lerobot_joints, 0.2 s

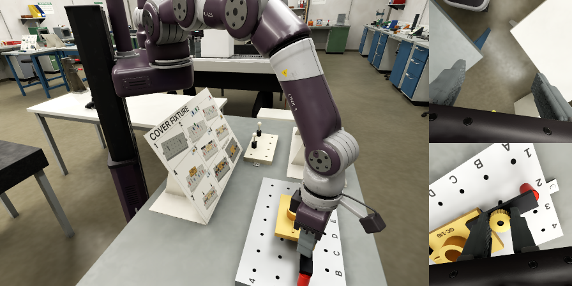R joints 71 78 4 64 0 34 167, 221 -661 91, 0 0 -100, -84 -54 0, 29. L joints 33 7 18 130 -1 25 -32, 277 330 334, -1 0 -100, -1 100 0, 94. Torso joints 930. Base. Camera -58 -899 521, 28 82 -49, 94 -34 -4
{"right_j1.pos": 71.1, "right_j2.pos": 78.4, "right_j3.pos": 4.1, "right_j4.pos": 63.6, "right_j5.pos": -0.3, "right_j6.pos": 34.1, "right_j7.pos": 166.6, "right_grip.pos": 30, "left_j1.pos": 33.3, "left_j2.pos": 6.9, "left_j3.pos": 18.3, "left_j4.pos": 130.4, "left_j5.pos": -0.6, "left_j6.pos": 25.0, "left_j7.pos": -32.4, "left_grip.pos": 100, "t1.pos": 929.7, "forward.pos": 0.0, "left.pos": 0.0, "turn_left.pos": 0.0}

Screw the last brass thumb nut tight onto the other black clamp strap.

{"right_j1.pos": 71.1, "right_j2.pos": 78.3, "right_j3.pos": 4.1, "right_j4.pos": 63.7, "right_j5.pos": -0.4, "right_j6.pos": 34.2, "right_j7.pos": 166.7, "right_grip.pos": 44, "left_j1.pos": 33.3, "left_j2.pos": 6.9, "left_j3.pos": 18.3, "left_j4.pos": 130.4, "left_j5.pos": -0.6, "left_j6.pos": 25.0, "left_j7.pos": -32.3, "left_grip.pos": 100, "t1.pos": 929.8, "forward.pos": 0.0, "left.pos": 0.0, "turn_left.pos": 0.0}
